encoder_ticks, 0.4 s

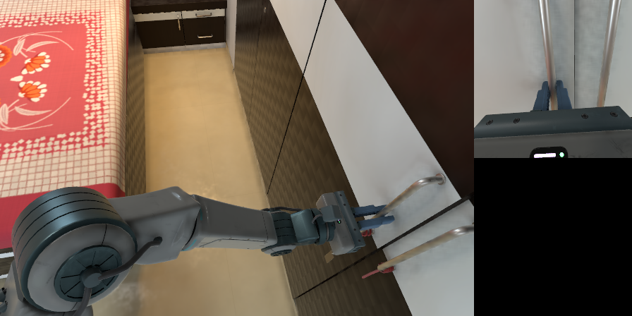R joints 33 50 -34 99 -135 47 -5, 352 -669 1115, -1 -100 0, -100 1 0, 12. Torso joints 574. Camera 200 -320 1644, 53 -13 -84, -18 -98 4
2420,2613,1663,3169,507,2579,1996,12,574

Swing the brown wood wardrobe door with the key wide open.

2407,2603,1663,3191,511,2591,1996,0,574
